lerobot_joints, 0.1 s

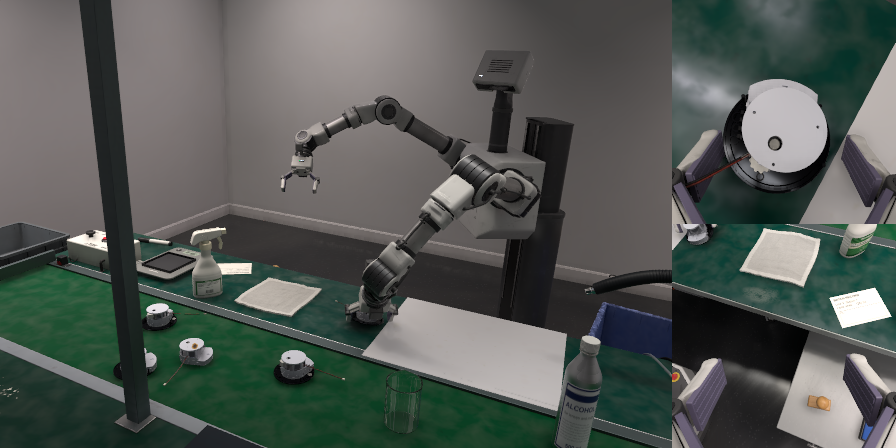R joints 125 -4 63 58 -64 -106, 713 -48 219, 11 74 -66, 99 -15 1, 96. L joints 123 47 77 6 -60 -131, 525 467 14, 0 -60 -80, -100 -1 0, 96. Torso joints 518. Camera 715 1667 672, -7 -95 -31, -100 7 3
{"right_j1.pos": 125.1, "right_j2.pos": -3.9, "right_j3.pos": 62.9, "right_j4.pos": 57.5, "right_j5.pos": -64.4, "right_j6.pos": -106.2, "right_grip.pos": 100, "left_j1.pos": 122.6, "left_j2.pos": 46.9, "left_j3.pos": 77.2, "left_j4.pos": 6.4, "left_j5.pos": -59.8, "left_j6.pos": -131.2, "left_grip.pos": 100, "t1.pos": 517.5}

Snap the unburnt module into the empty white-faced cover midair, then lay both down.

{"right_j1.pos": 125.1, "right_j2.pos": -3.9, "right_j3.pos": 62.9, "right_j4.pos": 57.5, "right_j5.pos": -64.4, "right_j6.pos": -106.2, "right_grip.pos": 100, "left_j1.pos": 121.4, "left_j2.pos": 48.1, "left_j3.pos": 73.1, "left_j4.pos": 5.7, "left_j5.pos": -63.0, "left_j6.pos": -132.0, "left_grip.pos": 100, "t1.pos": 517.5}
